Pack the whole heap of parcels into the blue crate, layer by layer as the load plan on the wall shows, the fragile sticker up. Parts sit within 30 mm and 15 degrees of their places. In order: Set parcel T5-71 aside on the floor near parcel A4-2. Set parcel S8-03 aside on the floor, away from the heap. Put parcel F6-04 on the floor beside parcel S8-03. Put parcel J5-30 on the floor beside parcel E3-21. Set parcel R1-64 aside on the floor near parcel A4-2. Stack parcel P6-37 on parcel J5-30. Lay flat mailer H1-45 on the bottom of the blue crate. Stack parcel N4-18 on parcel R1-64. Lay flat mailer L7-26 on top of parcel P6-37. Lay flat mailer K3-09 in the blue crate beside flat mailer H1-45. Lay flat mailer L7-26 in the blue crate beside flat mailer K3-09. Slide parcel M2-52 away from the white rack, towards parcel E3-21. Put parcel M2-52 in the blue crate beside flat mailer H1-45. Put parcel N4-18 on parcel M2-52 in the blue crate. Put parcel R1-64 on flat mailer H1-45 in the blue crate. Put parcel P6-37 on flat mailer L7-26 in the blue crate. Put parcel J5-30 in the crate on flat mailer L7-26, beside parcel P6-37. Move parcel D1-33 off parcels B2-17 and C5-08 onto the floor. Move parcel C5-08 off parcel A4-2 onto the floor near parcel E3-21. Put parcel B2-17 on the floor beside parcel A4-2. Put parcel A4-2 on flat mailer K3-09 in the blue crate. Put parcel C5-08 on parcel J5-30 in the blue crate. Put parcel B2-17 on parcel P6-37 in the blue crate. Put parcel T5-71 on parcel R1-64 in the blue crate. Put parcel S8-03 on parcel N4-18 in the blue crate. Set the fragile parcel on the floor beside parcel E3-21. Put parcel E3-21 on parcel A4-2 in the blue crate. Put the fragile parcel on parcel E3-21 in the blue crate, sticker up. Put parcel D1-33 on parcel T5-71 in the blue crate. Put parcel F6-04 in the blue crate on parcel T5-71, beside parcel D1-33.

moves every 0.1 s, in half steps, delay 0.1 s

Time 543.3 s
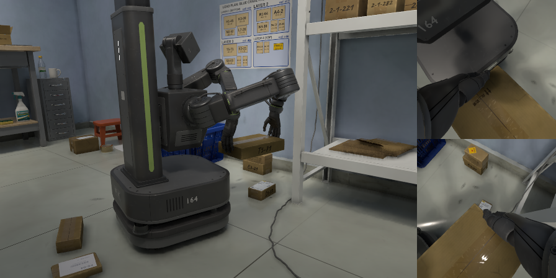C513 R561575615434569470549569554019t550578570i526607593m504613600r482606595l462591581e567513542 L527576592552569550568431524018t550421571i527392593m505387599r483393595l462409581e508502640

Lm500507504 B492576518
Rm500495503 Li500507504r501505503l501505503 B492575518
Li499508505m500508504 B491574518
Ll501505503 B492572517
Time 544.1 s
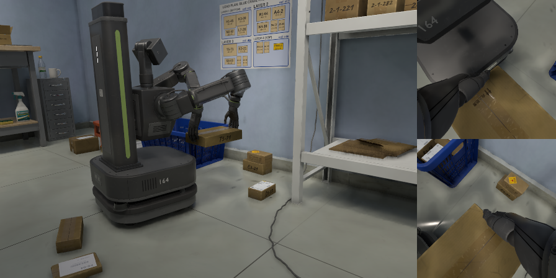C513 R517575674438570464543569558019t550578570i526607593m504613600r482606595l462591581e531514602 L486576648547569555565431531018t550421571i527393593m505388600r483394595l462409582e462502693

B493558514
Li500507504m501507504r500505503 B494555513
B495551512
Rl500495503 B495547511
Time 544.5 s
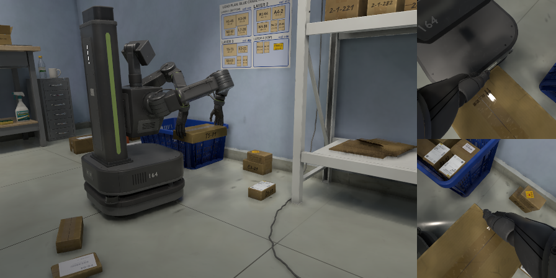C513 R498575696440570461541569560019t550578570i526607593m504613600r482606595l462591581e515513625 L468576669545569557564431534018t550421571i527393593m505387600r483393595l462409582e442502713

Lm500507504r500504502 B495542510
B496538509
B497533508
Rl501496503 Li499506504 B497529507
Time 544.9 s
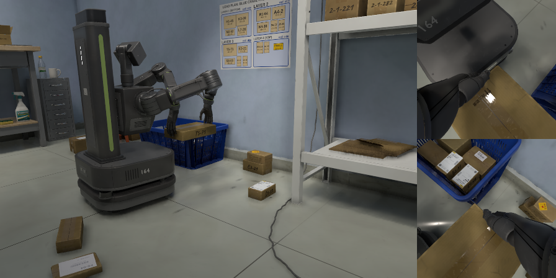C513 R483575712441570459539569561019t550578570i526607593m504613600r482606595l461591581e502514641 L454576684543569558563431536018t550421571i527393593m505387600r483393595l462409582e427502728

Lm500506503 B498524506
Rl501495503 B498519505
Lr501504503 B499513503
Rm500494503l501495503 B499508502
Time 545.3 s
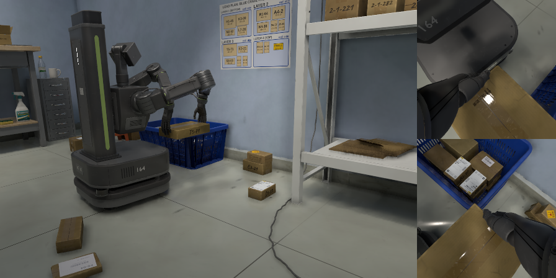C513 R475575721441570458538569562019t550578570i526607593m504613600r482606595l461591582e495513651 L446576692542569559562431537018t550421571i527393593m505387599r483393595l462409582e418502736

Li500506504l501504503
hold
Rm500495503 Li500507504m500507504l501505503
Lr500505503
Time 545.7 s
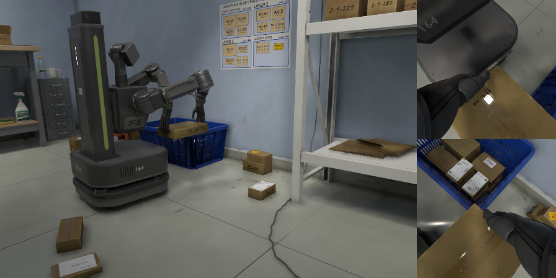C513 R473575723442570458537569562019t550578570i526607593m504612600r482606595l461591582e493514652 L444576694542569559562431537018t550421571i527392593m505387599r483393595l462409582e416502737

Rr500494503 Li499508505m500508505r500506503l501506503
Ll501505503
Li499507504m500507504r501504503
Ri500496503r501494504 Lr501504502
Li500506503m500506503r501503502
Ll501504502
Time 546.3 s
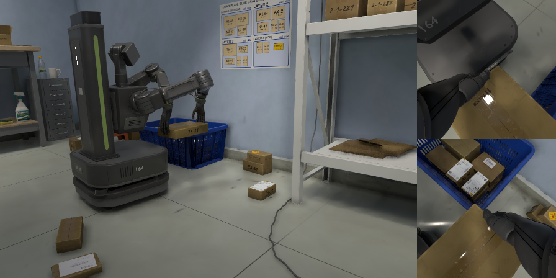C513 R473575723442570458537569562019t550578570i526607593m504613599r482607595l461591581e493514652 L444576694541569559562431537017t550421571i527394594m505388600r483394595l462410582e416502737

Ri499495503r501493504 Lr500503502
Ri499494503m500493504r501492504 Li500505503m500505503
Rl501494503
Rr501493504 Lr500503502l500504503
Rm501494503l501495503
R493500492497504503500i500496502m501496503r501495503l501496503 L503498509503502497500
R496500489497510503500i500497502m500496502l501497502 L500498513503508495500i499507504m500507504r500505503l501505503
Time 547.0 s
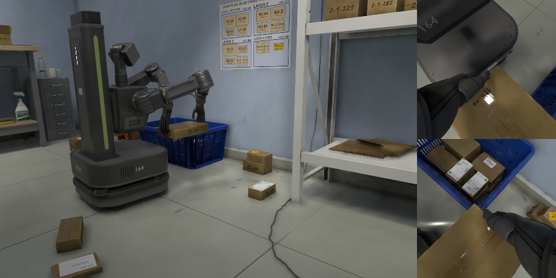C513 R473575723441570458537569562018t550578570i525606594m504612600r482606595l461590582e493514652 L444576694542569559562431537018t550421571i527392593m505387599r483393595l462408581e416502737

R502500480497522503500m500497502r500496503 L494498519503520495500i499507505l501506503
R506502475497532503500i500497502m500496502r500495503 L487500523503532495500m500508504
R508502468497542503500m500495503 L484500529503540497500r501505503l501505503
R509500465497546503500i500495503m500493504r501492504l501494504 L484500533503544497500i500507504m500507504l501504503
